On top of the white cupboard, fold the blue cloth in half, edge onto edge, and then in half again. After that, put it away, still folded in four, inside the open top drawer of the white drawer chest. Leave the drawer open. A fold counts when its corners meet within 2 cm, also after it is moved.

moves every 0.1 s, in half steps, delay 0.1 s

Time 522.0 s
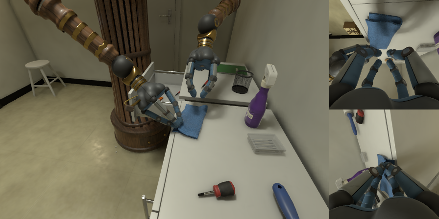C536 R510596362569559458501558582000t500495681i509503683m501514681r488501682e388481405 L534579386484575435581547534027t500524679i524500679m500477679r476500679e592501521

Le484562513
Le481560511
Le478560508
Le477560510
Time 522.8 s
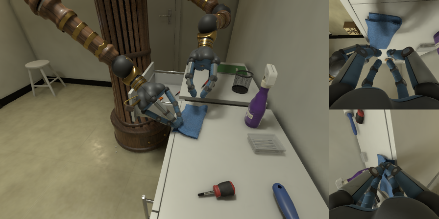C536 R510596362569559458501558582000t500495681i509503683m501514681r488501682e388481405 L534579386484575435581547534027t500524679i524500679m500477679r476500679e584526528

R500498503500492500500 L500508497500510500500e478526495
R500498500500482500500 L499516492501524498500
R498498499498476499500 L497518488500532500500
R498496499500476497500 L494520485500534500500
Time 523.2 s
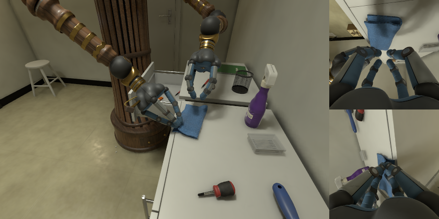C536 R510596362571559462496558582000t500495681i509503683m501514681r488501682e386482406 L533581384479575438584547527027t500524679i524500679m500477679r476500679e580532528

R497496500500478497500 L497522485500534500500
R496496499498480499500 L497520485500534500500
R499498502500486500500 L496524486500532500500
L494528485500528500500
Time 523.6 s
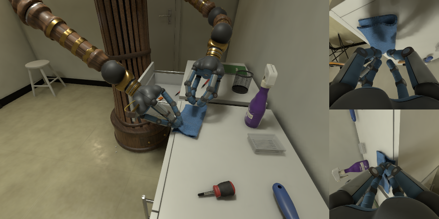C536 R510596362578558474483558579000t500495681i509504683m501514681r488501682e378490408 L532586381463575446588547505027t500524679i524500679m500477679r476500679e578528522

L492534484500516500500
L493540487
L495536493e478504480
L497526500498500499500
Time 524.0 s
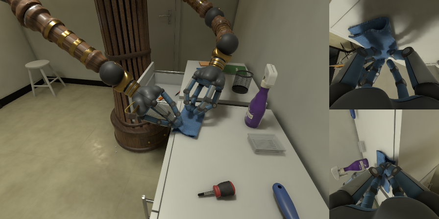C536 R510596362578558476481558579000t500495681i509504683m501514681r488501682e377492409 L530595377456575452588547493027t500524679i524500679m500477679r476500679e572529515

L500512503
hold
Lt500502501
hold
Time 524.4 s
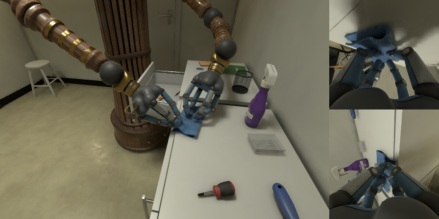C536 R510596362578558476481558579000t500495681i509504683m501514681r488501682e377492409 L529598376456575451588547492026t500522678i523499678m500477679r476500679e571529514

Ri449496458r548499459 Li502502501
Rt500528481i457496466m499459467r540499468 Lt500503501
R500496503t500509491i484496488m499480485r517499486
R499494502t500490498i506497495m499501496r495499496 Lt500504502i503502502
Rt500486499i512497497m499506498r492500497
R498494499t500483501i512497497m499508500r492501498 Li503502502
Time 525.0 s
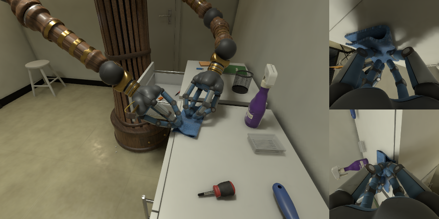C536 R510596362578558476481558579002t500492679i510502681m501513679r487499680e377491409 L529598376456575451588547492026t500523678i523499678m500477679r476500679e571529514

R498494499t500492500i507499500m500507501r493501500 Lt500504502
R495494496t500499499i502500501m500502501r498500501 Li504502501
R491496495t500503499i501500501r498500501
R487496490t500506498i496500498m500495498r504500498
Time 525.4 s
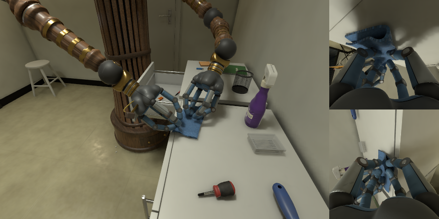C536 R509595361578558476481558579023t500478679i521500679m500521679r479500679e376491409 L529598376456575451588547492027t500523678i523500679m500477679r476500679e571529514

R486498486t500508496i491500495m500490495r510500495 Lt500505502i504503502
R482498484t500499500i499500500m501500500r501500500
R482498484i503500502m500503502r498500502
R484498482 Li504502502
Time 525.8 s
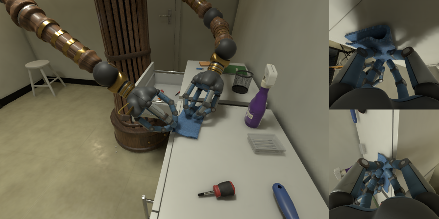C536 R506595358578558476481558579011t500484677i515500676m500515676r484500676e373493410 L529598376456575451588547492027t500523679i523500679m500477679r476500679e571529514

R485498480t500499501m500502501
R488498480 Li505502502
R489498479
R488498480
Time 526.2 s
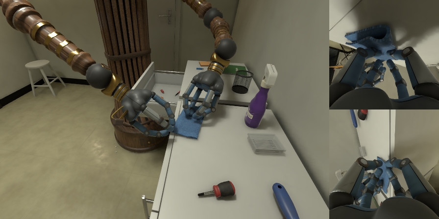C536 R502595353578558476481558579019t500480679i519500679m500519679r481500679e371495411 L529598376456575451588547492027t500524679i523500679m500477679r476500679e571529514

R488498480
R479494481
R467492484 Lt500505502
R457490497498500499500 Li505502502
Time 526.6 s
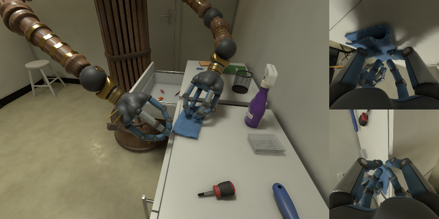C536 R499595348578558477481558579019t500480679i520500679m500519679r481500679e369497412 L529598376456575451588547492027t500523679i523500679m500477679r476500679e571529514

R454490513500500497500
R461490517500500497500 Lt500505503
R470492515
R484496510
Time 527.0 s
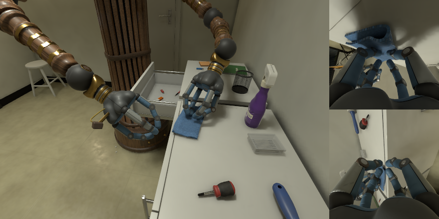C536 R489593349579557476482559579019t500480679i520500679m500519679r481500679e360498416 L529598376456575451588547492028t500524679i523500679m500477679r476500679e571529514

R495498503 Lt500505502
Li505502502
hold
R500498503501502498500t500498500i502500500m500502500r498500500
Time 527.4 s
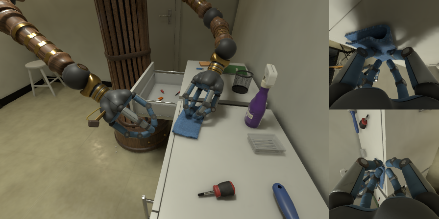C536 R487593350579556476482559579019t500480679i520500679m500519679r481500679e357498417 L529598376456575451588547492027t500524679i524500679m500477679r476500679e571529514

R498498503519512492500t500493500i507500500m500508500r492500500 L495504503
R493502502541526484500t500492500i508500500m500508500r492500500 L488504503
R492506501560540479500 L482504504
R490508500574548474500 L478506503t500504501i505500502
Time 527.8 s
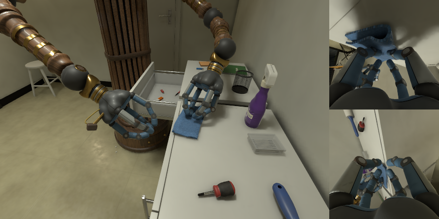C536 R486593350580555477494546588031t500474679i525500678m500525679r475500678e356500418 L529598376456575451588546493029t500525679i524501679m500477679r476500679e571529514

R489506501579552471500 L478506503
R489506501581552472500 L476504504
R489506501581550472500 L476504504
R488508503579550471500 L478506503t500503501
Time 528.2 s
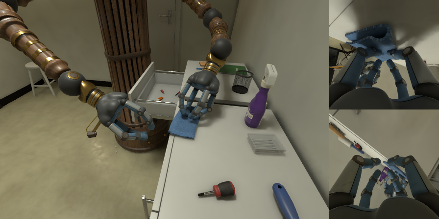C536 R484595350583551477535486593036t500472679i528500679m500527679r473500679e355503419 L525598376456575451588546492029t500525679i524501679m500477679r476500679e570530514

R489508504580550469500 L479504504i505500502
R491508505582546468500 L479504504t500502502
R491508508582542468500 L486504504
R493508509583542466500 Li505500502
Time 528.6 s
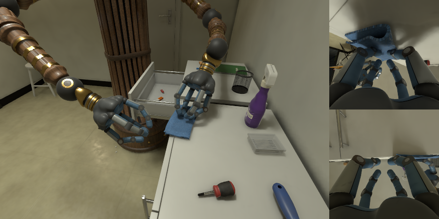C536 R481597350586545475552428547036t500472679i528500679m500527679r473500679e353507422 L521598376456575451588546492029t500525679i524501679m500477679r476500679e569530513

R493508509583542466500 Li505500502
R493508509582540463500
R493508509582540463500 Li505500502
R494508511581540465500 Lt500502501
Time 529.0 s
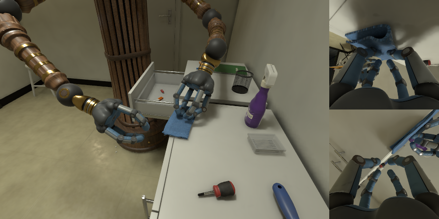C536 R480599352589537473531408476036t500472679i528500679m500527679r473500679e351511424 L520598376456575451588546492028t500524679i524500679m500477679r476500679e569530513

R496506512584538464500 L498504503
R499508514585534463500
R502510514585530463500
R504510514587528461500 Lt500503500
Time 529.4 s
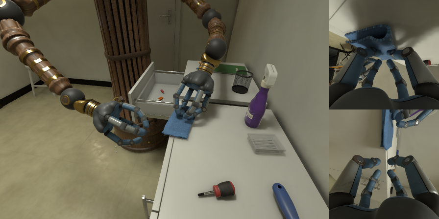C536 R479601354590530469492440420036t500472679i528500679m500527679r473500679e350514426 L520598376456575451588546492028t500524679i524500679m500477679r476500679e569530513

R506508515587526461500
R506510518587524461500
R506508515587526461500
R506508515584526462500
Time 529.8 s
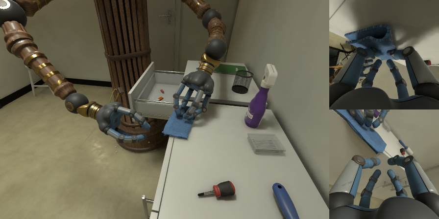C536 R480603356592523468465509407036t500472679i528500679m500527679r473500679e354514424 L520598376456575451588546492028t500524678i524500679m500477679r476500679e569530513

R504508514572522467500e508524506 Lt500502502
R504504511557516473500e503524510
R501502508535510484500e503516505
R501500506512504494500 Li504501502
